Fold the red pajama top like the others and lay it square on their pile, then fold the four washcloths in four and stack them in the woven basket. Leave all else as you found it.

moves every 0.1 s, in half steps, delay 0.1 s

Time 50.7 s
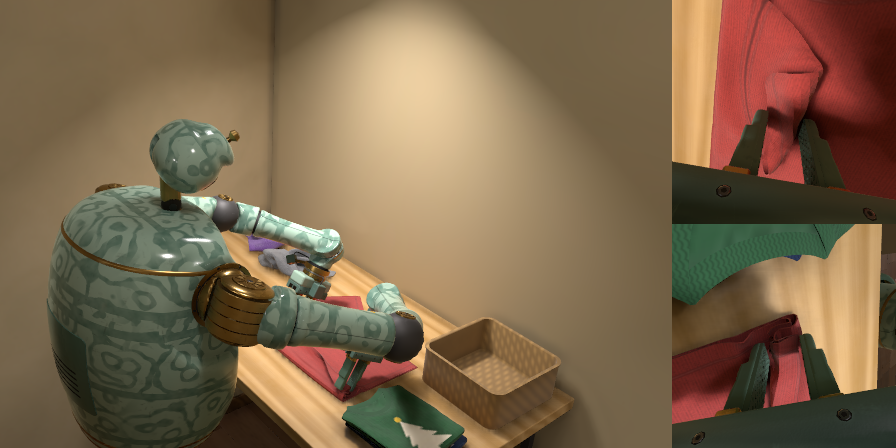C526 R521765574462587468434450444030e540695523 L487764640462587468566550556030e439695650

R536480531 L533474533504502499500
R536472531502500496500 L523464530507500495500
R532464529506500491500 L513458530508500490500
R526460524511500485500 L500456524511500485500
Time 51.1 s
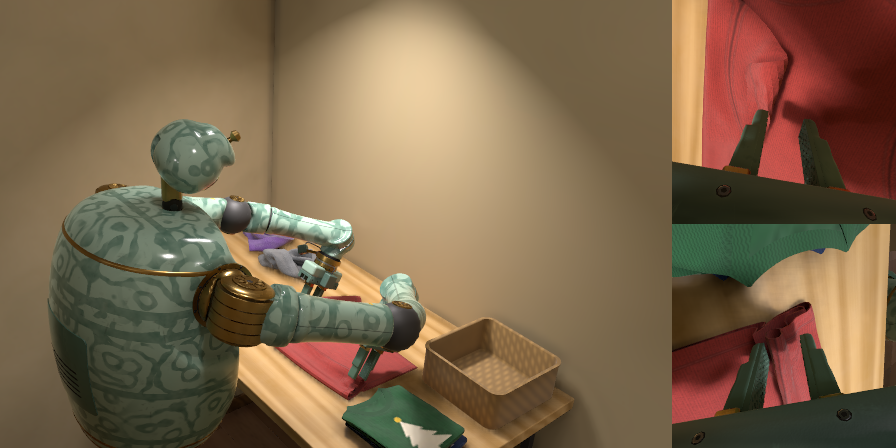C526 R529760581462587468433451444030e538692529 L494758647463588470567548557030e446692645

R524454520516500482500 L492452520516500482500
R522450519518500480500 L486448522516500482500
R521446517516500482500 L482444527515500483500
R520442515516500482500 L480442531514500481500
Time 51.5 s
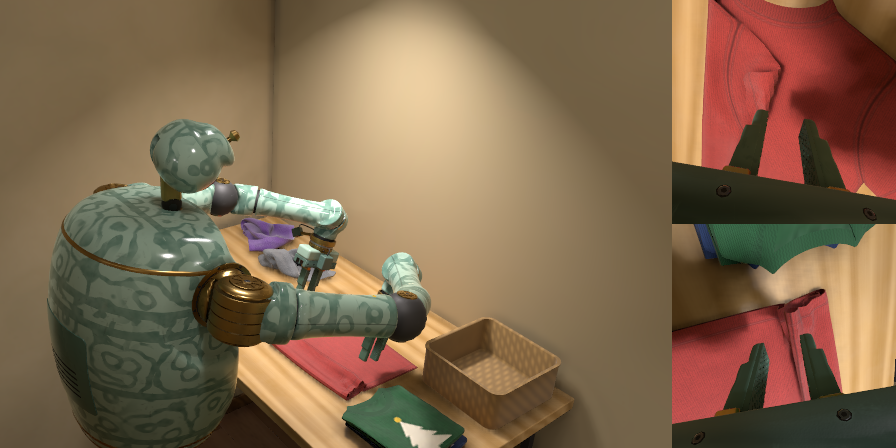C526 R534750586474594478428466440030e541685526 L493748652475595480572532561030e435684656

R516436513515500480500 L476438533515500480500
R514430510515500480500 L470434535515500483500
R513432508515500483500 L470436535513500484500
R509436506513500487500 L475440534511500485500
